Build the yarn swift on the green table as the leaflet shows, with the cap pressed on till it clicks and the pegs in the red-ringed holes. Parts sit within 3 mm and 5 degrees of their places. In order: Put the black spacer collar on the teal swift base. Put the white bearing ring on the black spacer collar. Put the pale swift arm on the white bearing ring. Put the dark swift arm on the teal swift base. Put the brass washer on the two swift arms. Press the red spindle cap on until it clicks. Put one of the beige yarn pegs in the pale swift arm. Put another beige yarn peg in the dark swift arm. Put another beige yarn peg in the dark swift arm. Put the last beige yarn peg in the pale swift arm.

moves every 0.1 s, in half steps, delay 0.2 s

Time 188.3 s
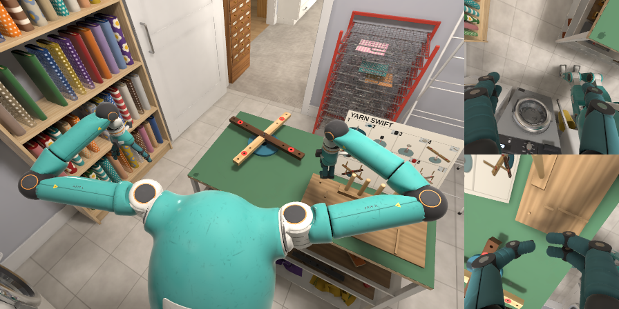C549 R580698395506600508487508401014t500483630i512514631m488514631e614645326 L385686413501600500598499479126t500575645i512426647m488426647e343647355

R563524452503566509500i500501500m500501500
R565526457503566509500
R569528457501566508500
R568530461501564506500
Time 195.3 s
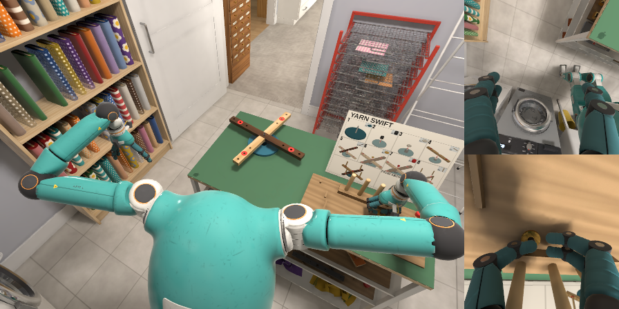C549 R634734369491599508404489528012t500485630i512514630m488514630e610643305 L385686414501600500598499479126t500575645i512426647m488426647e343647355

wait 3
Rt500499502
R498502500
R496502499t500498502
R494502497t500498502
R493502495t500498502
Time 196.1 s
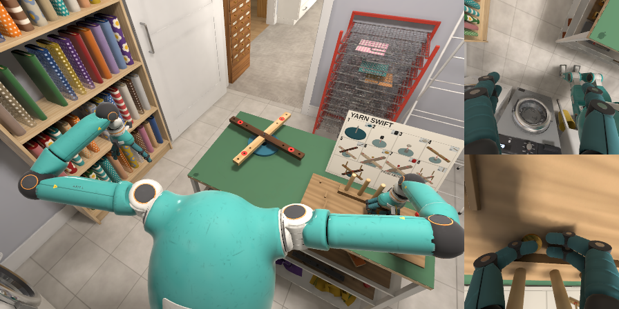C549 R634736369492599508404490528011t500486629i512514630m488514630e610643305 L385686414501600500598499479126t500575645i512426647m488426647e343647355

R491502492
R489504492t500498502
R490504490e498504487
R490504490
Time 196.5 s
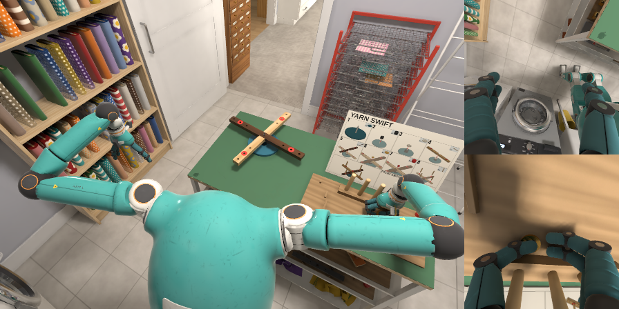C549 R633735368492599508404490528012t500485629i512514630m488514630e609642304 L385686414501600500598499479126t500575645i512426647m488426647e343647355

R493504493
R495504495t500498502
hold
R498500500
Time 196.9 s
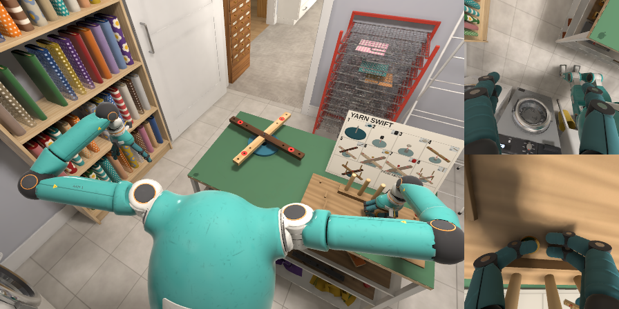C549 R631735367492599508404490527012t500485629i512514630m488514630e609643302 L385686413501600500598499479126t500575645i512426647m488426647e343647355

R500498500
R500490500
R500484500
R500488500t500500499
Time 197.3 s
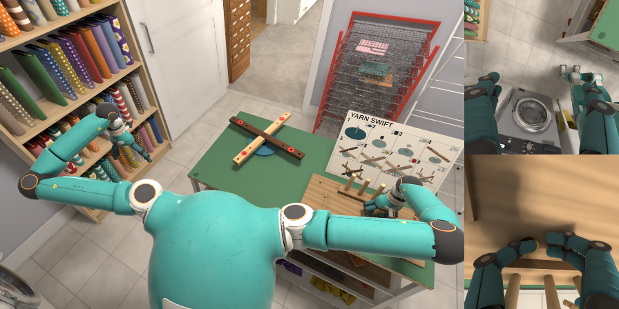C549 R631735367491599508404489527012t500484630i512514630m488514630e609643302 L385686414501600500598499479126t500575645i512426647m488426647e343647355

R500494500t500501498
hold
hold
R506488499497500495500t500496500i500505500m500505500
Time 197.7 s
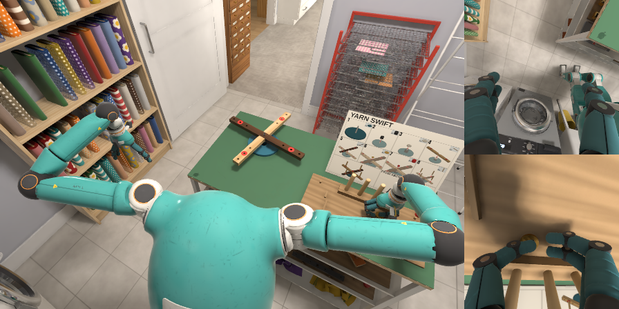C549 R631733367491599508404489528013t500484630i512514630m488514630e608642301 L385686414501600500598499479126t500575645i512426647m488426647e343647355

R513476498493500493500t500489501i500511500m500511500
R515470497491500492500
R517470497
R514474499
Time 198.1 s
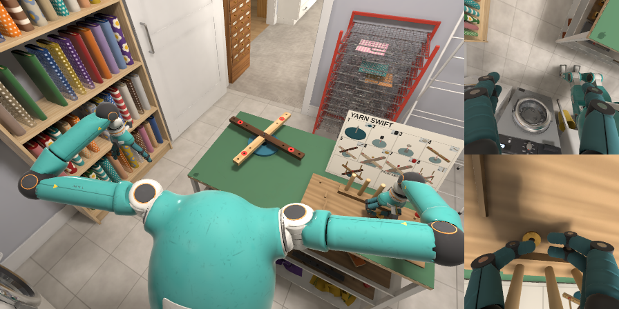C549 R632730367494600506404493528020t500481630i512518630m488518630e608642301 L385686414501600500598499479126t500575645i512426647m488426647e343647355

R510482500t500499499
R506490501
R502496500
hold
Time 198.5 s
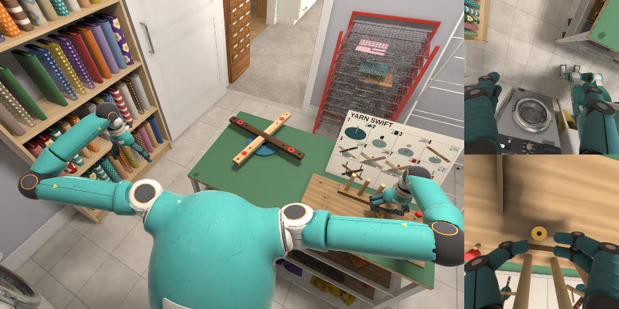C549 R635725366496600504404495528034t500473630i512525630m488525630e608641300 L385686414501600500598499479126t500575645i512426647m488426647e343647355

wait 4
R500502500
hold
hold
hold
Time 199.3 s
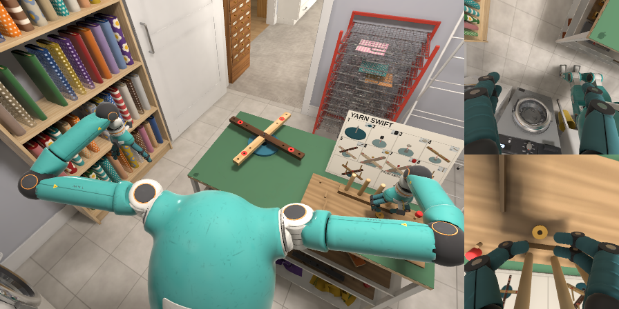C549 R635725366496600504404495528034t500473629i512525630m488525630e608641300 L385686414501600500598499479126t500575645i512426647m488426647e343647355

R502520500498500498500
R506538503
R506548503
R504546503500500500500
R500538500
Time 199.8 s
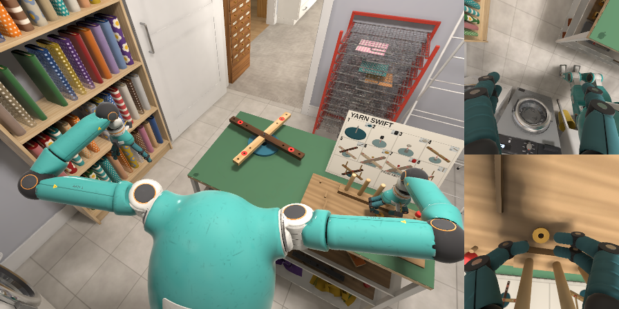C549 R636731367497600503404496528034t500473629i512525630m488525630e609642303 L385686414501600500598499479126t500575645i512426647m488426647e343647355

R500524500
R500512498
hold
R498502500t500500501
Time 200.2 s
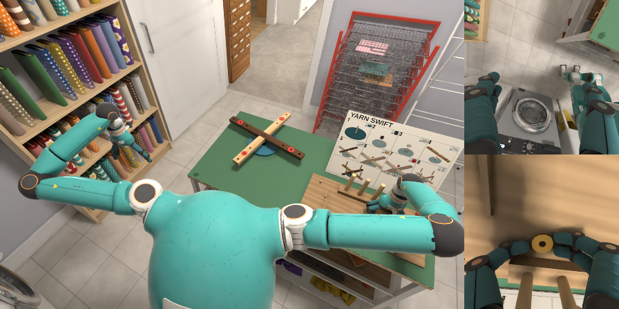C549 R636737367497600503404496528034t500474629i512525630m488525630e610643306 L385686414501600500598499479126t500575645i512426647m488426647e343647355

hold
Rt500504501i500496500m500496500
Rt500505501i500495500m500495500
hold
Ri500495500m500495500
Rt500502500i500495500m500495500
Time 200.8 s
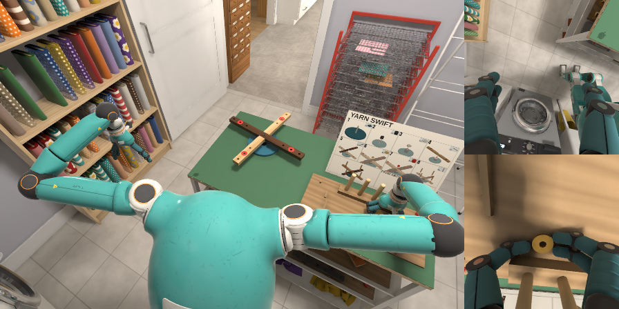C549 R636737367497600503404496528027t500477629i512521630m488521630e610643306 L385686414501600500598499479126t500575645i512426647m488426647e343647355

hold
Rt500501499i500498499m500498499
Rt500509496i500493496m500493496
Rt500515492i500488493m500487493
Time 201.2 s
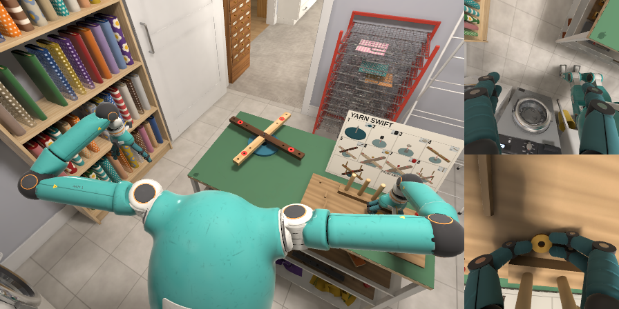C549 R636737367497600503404496528023t500478629i512518630m488518631e610643306 L385686414501600500598499479126t500575645i512426647m488426647e343647355

Rt500517490i500486492m500486492
Rt500519490i500484492m500484492
Rt500518490
hold
Rt500517491i500485492m500485492
Ri500485493
R500500500t500516492i500486493m500486493
R500482500
R496462501t500515492e493498481
R477452502t500512494i500489495m500489495
R454452506t500510495i500491496m500491496
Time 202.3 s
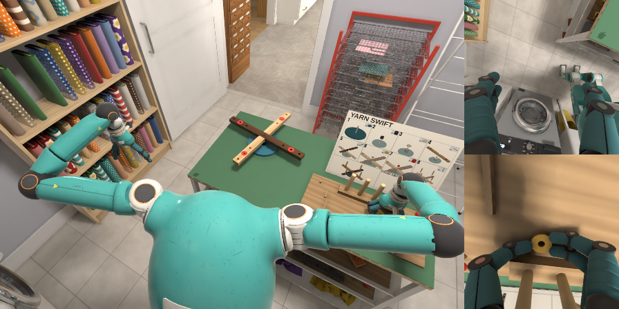C549 R636734367497600503404496528023t500478630i512518631m488518631e610643305 L385686414501600500598499479126t500575645i512426647m488426647e343647355

R429452510500502500500
R412456513500504500500
R403460517e493496484
R402464525500504502500t500511494i500490495m500490495e501504496
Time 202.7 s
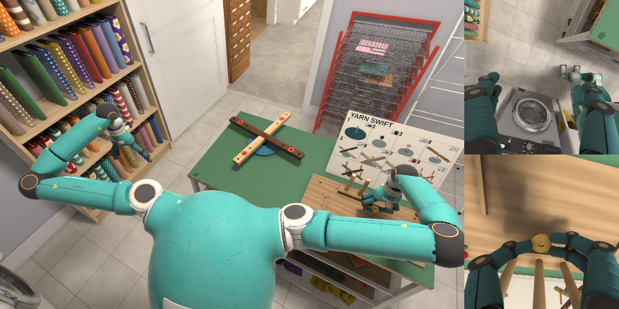C549 R622723368497600503404497529023t500478630i512518631m488518631e607640298 L385686414501600500598499479126t500575645i512426647m488426647e343647355

R406468538t500512493
R410474551500504502500t500513493i500489495m500489495
R413478564t500511494i500490495m500491495
R420482571500504500500t500509495i500492496m500492496
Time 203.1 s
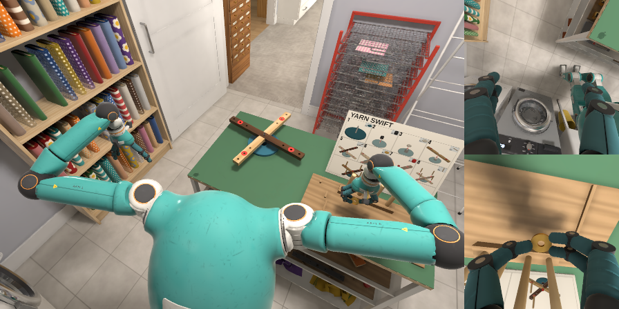C549 R604716374497600503405496531023t500478630i512518631m488518631e607640299 L385686413501600500598499479126t500575645i512426647m488426647e343647355

R426484574500504500500
R429488579500504502500
R430490583502504502500
R432492585502504500500
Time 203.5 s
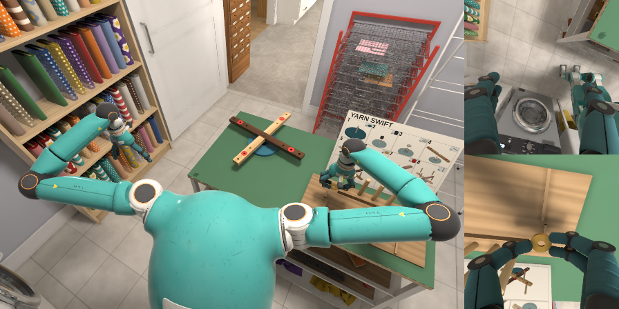C549 R587712389497600503406497534023t500478630i512518631m488518631e612644315 L385686414501600500598499479126t500575645i512426647m488426647e343647355

R436492586e494522613
R438494586500504500500
R439494589
R439496589500504500500
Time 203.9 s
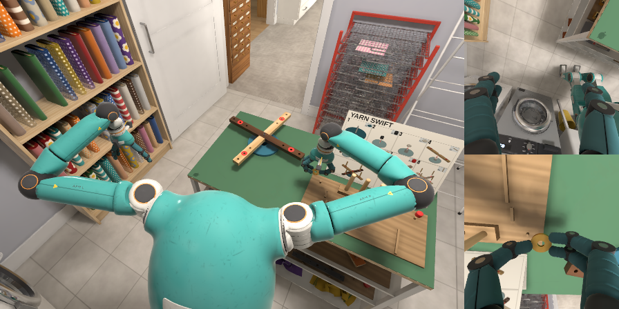C549 R573711407497600503407496536023t500478630i512518631m488518631e614649339 L385686414501600500598500479126t500575645i512426647m488426647e343647355

R439496589
R441496589502504500500
R441496589
R441498589502504498500t500510495e440504585
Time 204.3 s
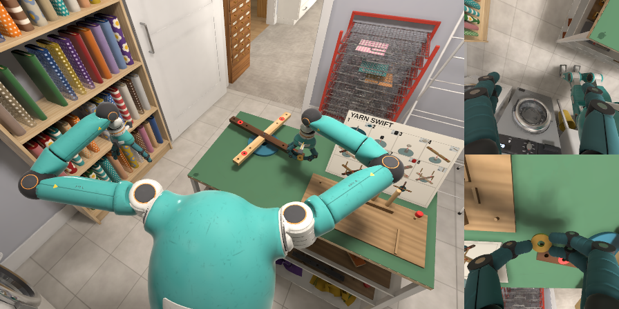C549 R559709429497600502408496539023t500478630i512518631m488518631e605654367 L385686414501600500598500479126t500575645i512426647m488426647e343647355

R443498589502504498500
R443498589502504500500t500511494i500491496m500491495
R443500591t500512493i500490495m500490495
R447502592502502500500t500513493
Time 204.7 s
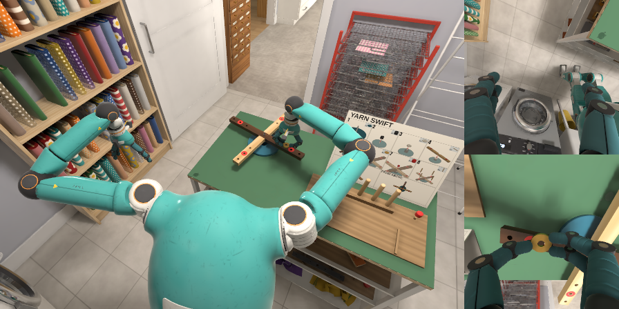C549 R546709448497600503409496542022t500478630i512518631m488518631e590656385 L385686414501600500598500479126t500575645i512426647m488426647e343647355

R449504590502504498500
R452506585
R460508574
R469510559
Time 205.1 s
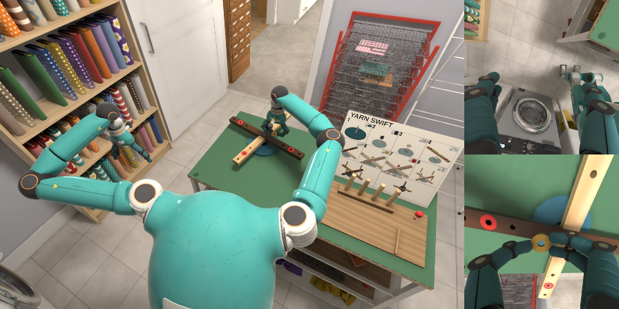C549 R536709465497600502410496544022t500478630i512518631m488518631e576657396 L385686414501600500598500479126t500575645i512426647m488426647e343647355

R480516541
R489518525
R496514511t500509495i500492497m500492496
Rm500493496
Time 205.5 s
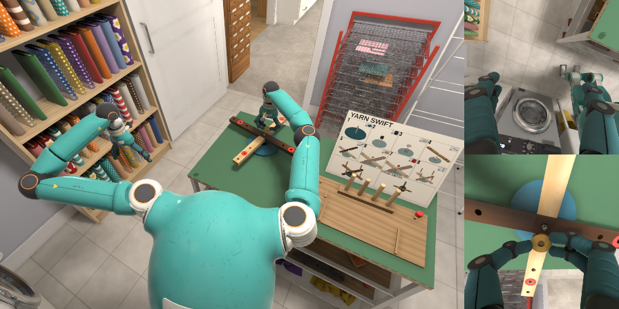C549 R530712476497600503410496544022t500478630i512518631m488518631e557659404 L385686414501600500598499479126t500575645i512426647m488426647e343647355

hold
hold
hold
hold
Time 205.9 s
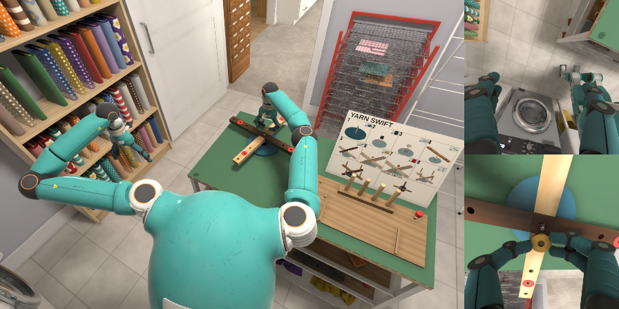C549 R530713477497600503410496544023t500478630i512518631m488518631e555660404 L385686414501600500598499479126t500575645i512426647m488426647e343647355

hold
R494502491
R487504481498502500500
R487504479
R489504484498500502500
R494508491
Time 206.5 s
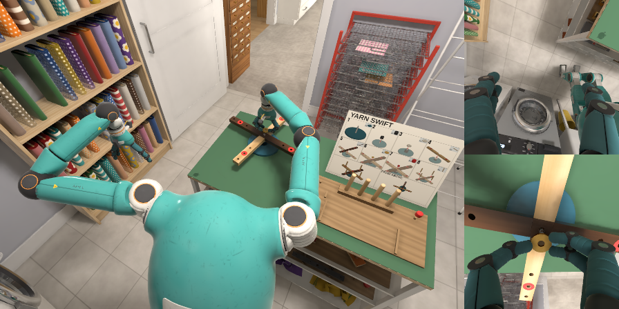C549 R528714475497600503411496544023t500478630i512518631m488518631e557660404 L385686414501600500598499479126t500575645i512426647m488426647e343647355

R496514497
R500518500
R500518500
R500516500
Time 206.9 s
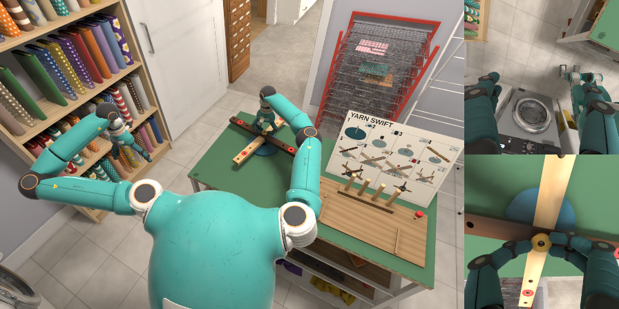C549 R527716473497600502410496544023t500478630i512518631m488518631e559661403 L385686414501600500598499479126t500575645i512426647m488426647e343647355

R500512500
R500506500
hold
hold
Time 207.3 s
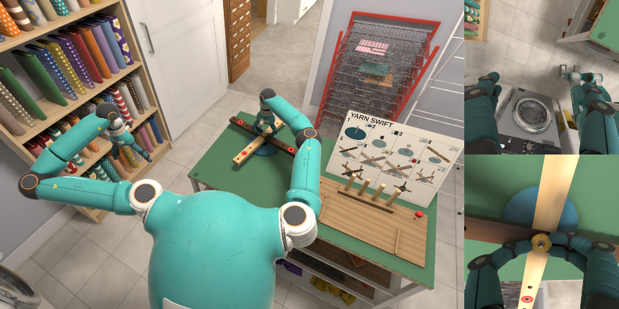C549 R527719473497600502410496544023t500478630i512518631m488518631e559663403 L385686414501600500598499479126t500575645i512426647m488426647e343647355

Rt500507496i500494497m500494497
R500502500t500502499i500498499m500498499
Rt500499500i500501500m500501500
Rt500498500i500502500m500502500
Rt500496500i500504500m500504500
Rt500496500i500506500m500506500
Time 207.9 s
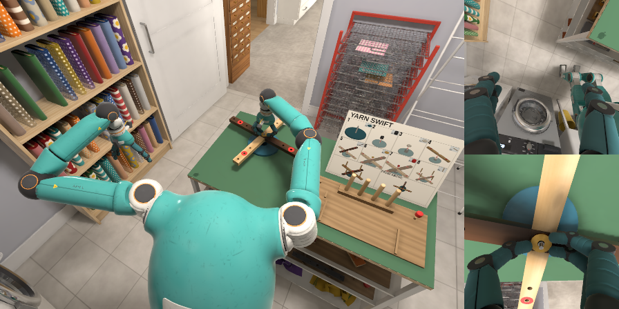C549 R527719473497600502410496544023t500478630i512518631m488518631e559663404 L385686414501600500598499479126t500575645i512426647m488426647e343647355

Rt500498500
Ri500503500
hold
hold
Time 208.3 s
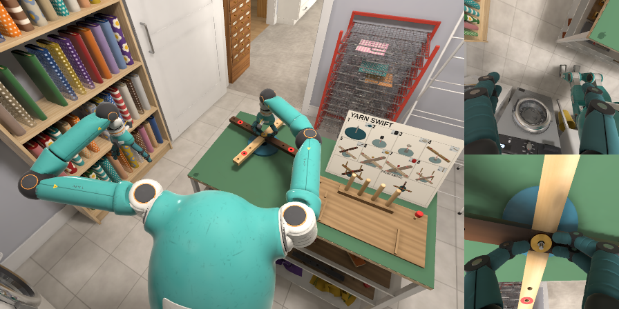C549 R527719473497600502410496544032t500474630i512524631m488523631e559663404 L385686414501600500598499479126t500575645i512426647m488426647e343647355

R500496500
R500478500
R500462500
R500468500
hold
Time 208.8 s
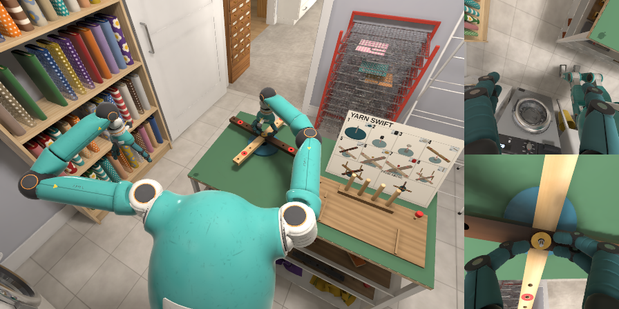C549 R527716473497600502410496544033t500474630i512524631m488524631e559662403 L385686414501600500598499479126t500575645i512426647m488426647e343647355

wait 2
Rt500499502i500502502m500502502
Rt500489510i500512510m500512510
Rt500470517i500530516m500530516
Rt500460514i500538514m500538514
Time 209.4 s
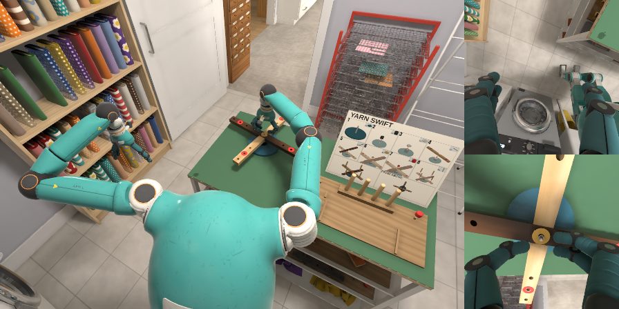C549 R527713473497600502410496544035t500474631i512525632m488525632e559660403 L385686414501600500598499479126t500575645i512426647m488426647e343647355

Rt500463506i500533506m500533506
Ri500519501m500519501
Rt500489499i500512499m500512499
Rt500496499
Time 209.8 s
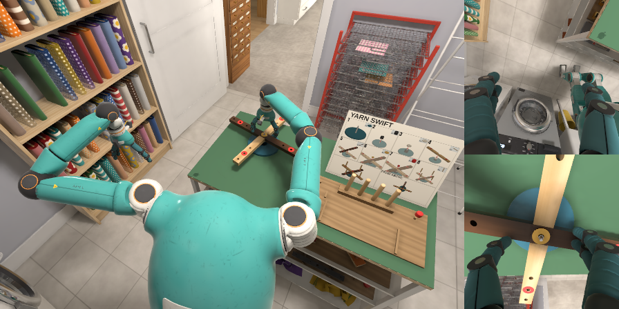C549 R527713473497600502410496544117t500432647i512565648m488565648e559660403 L385686414501600500598499479126t500575645i512426647m488426647e343647355

hold
R505492497t500509500i500491500m500491500
R514476490t500512500i500488500m500488500
R529460483t500511499
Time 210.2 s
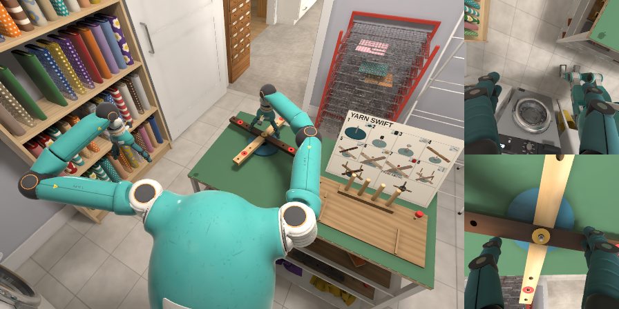C549 R527713473497600502410496544126t500426646i512574647m488574647e559660403 L385686414501600500598499479126t500575645i512426647m488426647e343647355

R545454474t500508499i500491499m500491499
R559450466500502500500t500507499i500490499m500490499
R570444460500506500500t500506500i500490500m500489500
R577442457498512500500t500506500i500489500m500488500
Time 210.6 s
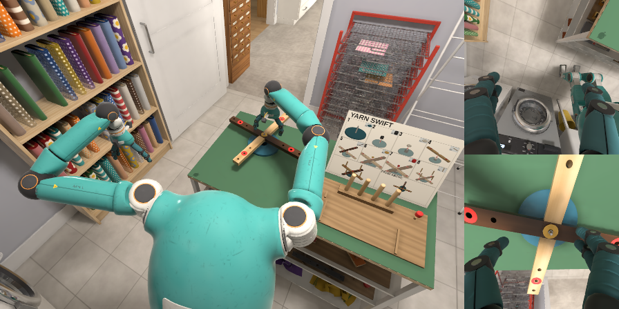C549 R533706469497600502410496544106t500438646i512561647m488561647e566656400 L385686414501600500598499479126t500575645i512426647m488426647e343647355

R578446453498516500500t500506500i500488500m500488500
R582450450498516500500t500507500i500489500m500488500
R585458446498516500500t500508500i500488500m500488500
R585468446498518500500t500509500i500488500m500488500
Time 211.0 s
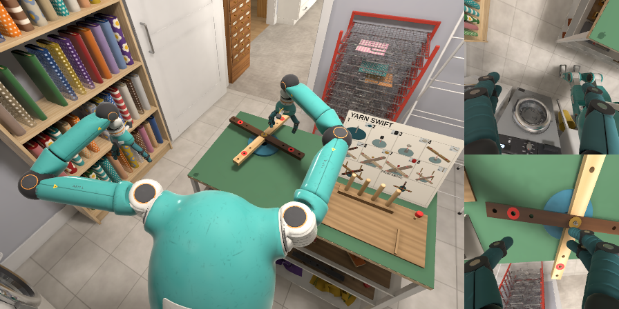C549 R551693459497600503415496552082t500447645i512546647m488545647e584649389 L385686414501600500598499479126t500575645i512426647m488426647e343647355

R587474445498518500500t500509500i500488500m500488500
R588480443498518500500t500509500i500488500m500488500
R590486441500518500500t500509500i500494500m500495500
R590492439500518500500t500512500i500495500m500495500e547488431
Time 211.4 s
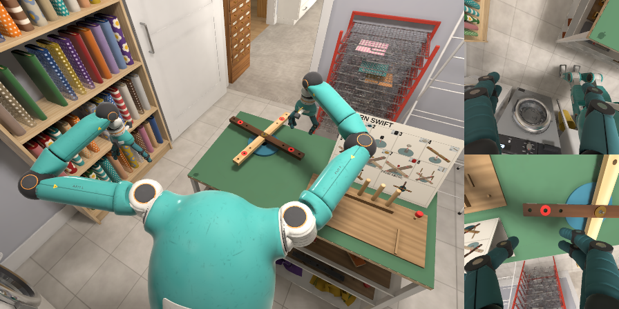C549 R567687448498600502421497561061t500455645i512534647m488533647e594647379 L385686414501600500598499479126t500575645i512426647m488426647e343647355

R590496439498516500500t500512500i500496500m500496500
R588500439498516500500t500508500i500499500m500499500
R588506439498518500500t500507498i500492498m500492498
R588508439498518500500t500503500i500498500m500499500
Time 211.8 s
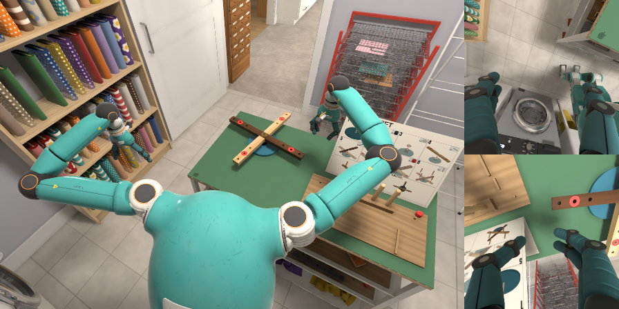C549 R586685435498600503430497571041t500468646i512527647m488526647e604646364 L385686414501600500598499479126t500575645i512426647m488426647e343647355

R586512438498518500500t500507499i500495499m500495499
R586516438500516498500t500515496i500490497m500490497
R587520436500516498500t500500501i500502500m500502500
R585522436498518500500i500504501
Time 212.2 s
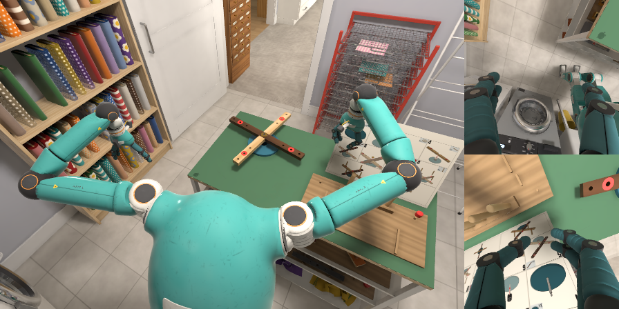C549 R608687420498600502441498581028t500476645i512522646m488521646e612647345 L385686414501600500598499479126t500575645i512426647m488426647e343647355

R583526436498518500500m500507502
R581528435500516498500
R581532435500514498500t500499500
R579534435
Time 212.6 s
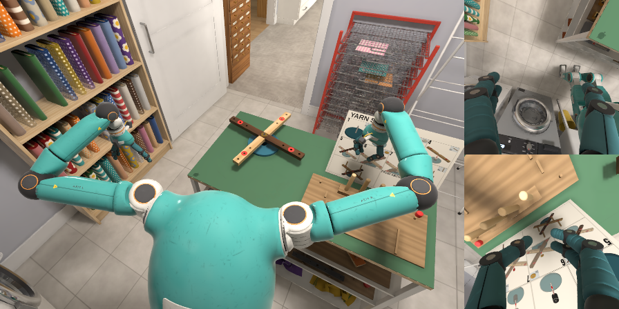C549 R626692407499600502452498588031t500475646i512523646m488523646e614647332 L385686414501600500598499479126t500575645i512426647m488426647e343647355

R579538435500504500500
R577542435
R574544436
R575544434
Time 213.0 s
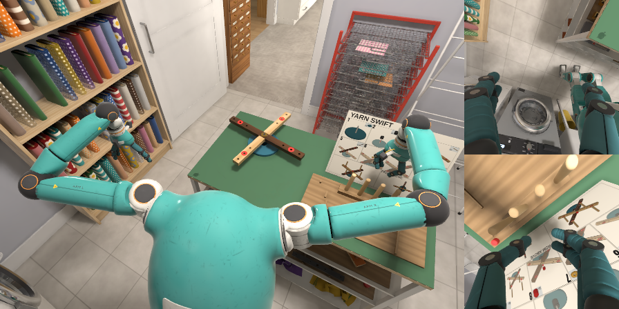C549 R643700393499600502457498590032t500475646i512524646m488524646e614646322 L385686414501600500598499479126t500575645i512426647m488426647e343647355

R573544436
R573544436
R570544439
R563540444
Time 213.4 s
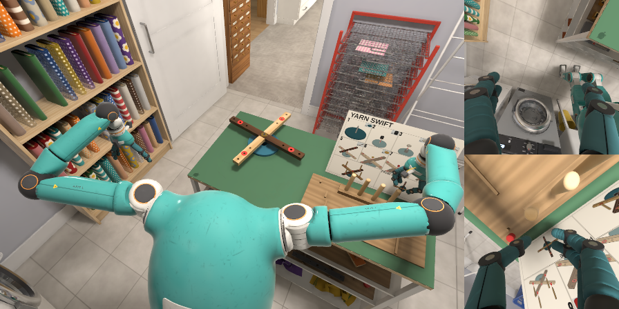C549 R657709381499600502457498590032t500475646i512524646m488524646e614646319 L385686414501600500598499479126t500575645i512426647m488426647e343647355

R553534453
R541526465
R529520475498500500500
R517514485
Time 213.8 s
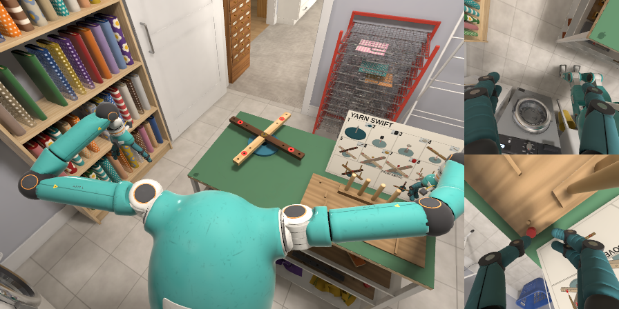C549 R670717369499600502457497590032t500475646i512524646m488524646e614648320 L385686414501600500598499479126t500575645i512426647m488426647e343647355

R507508493
hold
hold
hold
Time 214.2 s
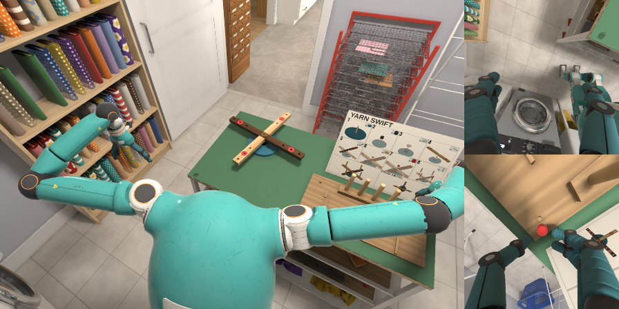C549 R674721365499600502457498590032t500475646i512524646m488524646e615650322 L385686414501600500598499479126t500575645i512426647m488426647e343647355

hold
R500516502498498498500
R499534504499498496500
R499542504498500498500
R500540500
R500532500
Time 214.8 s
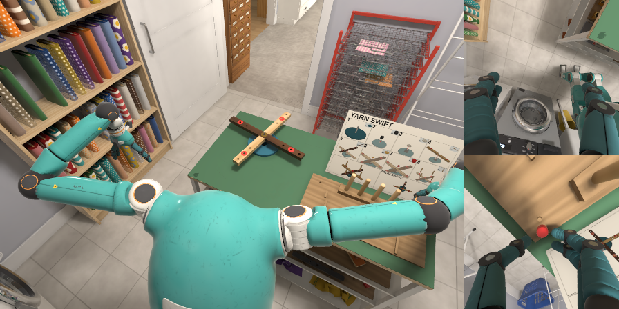C549 R674724366501600501456499590032t500475646i512524646m488524646e615650322 L385686414501600500598499479126t500575645i512426647m488426647e343647355

R500522500
R500510500
hold
hold
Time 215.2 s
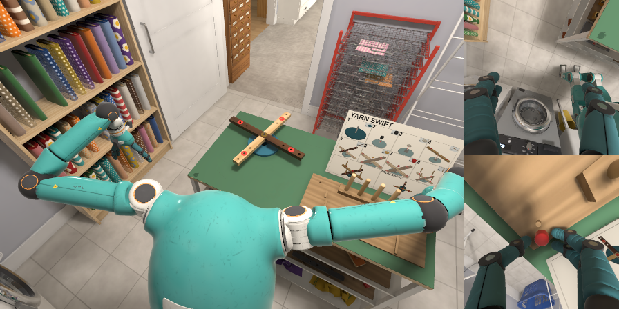C549 R674731366501600500457500590032t500475646i512524646m488524646e615652324 L385686414501600500598499479126t500575645i512426647m488426647e343647355

Rt500505500i500496500m500496500
Rt500512500i500488500m500488500
Rt500512500
Rt500504498i500497499m500497499
Rt500513494i500491496m500491496
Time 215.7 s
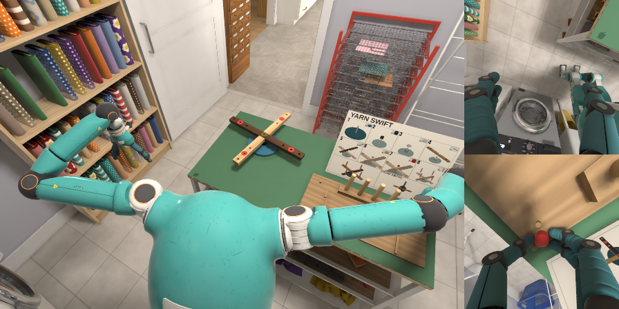C549 R674731366501600501457500590016t500483646i512516647m488516647e615652324 L385686414501600500598499479126t500575645i512426647m488426647e343647355

Rt500524487i500483492m500482492
R500498500t500526487i500481492m500479491
R500480500t500519491i500485494m500484493
R500458502m500483493
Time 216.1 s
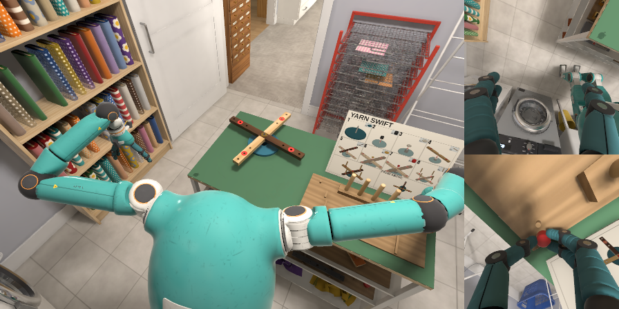C549 R674731366501600501457500590012t500486644i512514646m488516646e615652324 L385686414501600500598499479126t500575645i512426647m488426647e343647355

R492438509
R481428517
R459428533
R442434549t500520490i500484493m500482492
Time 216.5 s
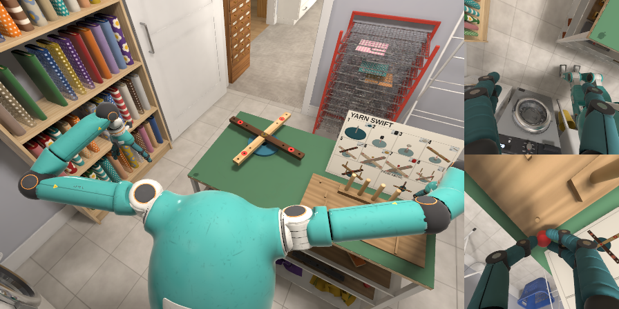C549 R672719368501600501457500590012t500486644i512514646m488516646e614649321 L385686414501600500598499479126t500575645i512426647m488426647e343647355

R431442559t500518491i500485494m500483493
R426448564
R426456564500496500500t500520491i500484494m500482493
R423460567500492502500t500518491i500485494m500483493
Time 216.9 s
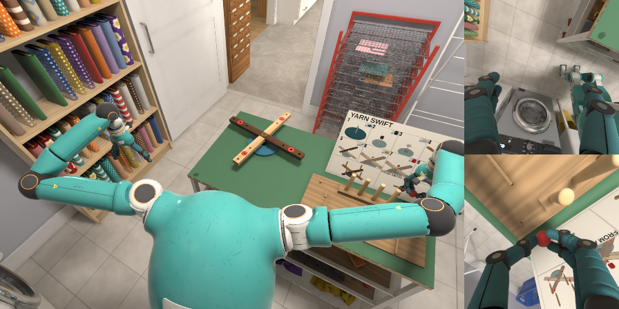C549 R659706379502600501457500590012t500486644i512514646m488516646e613646319 L385686414501600500598499479126t500575645i512426647m488426647e343647355

R419468567500488502500
R417474566500484502500
R415478568502482502500
R417482568502482502500
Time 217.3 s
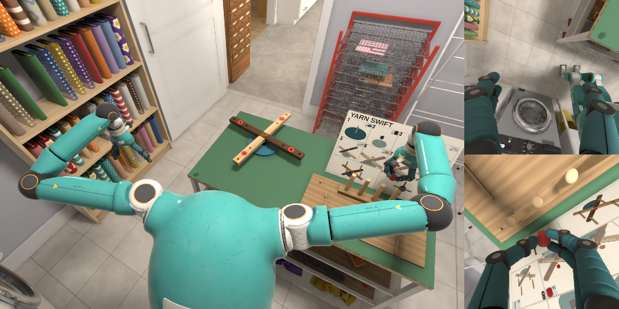C549 R644699391501600500450500587012t500486644i512514646m488515646e614646322 L385686414501600500598499479126t500575645i512426647m488426647e343647355

R415488568500482502500
R413494566500482502500e498508555
R411498565502482500500e495502552
R413500566502482500500
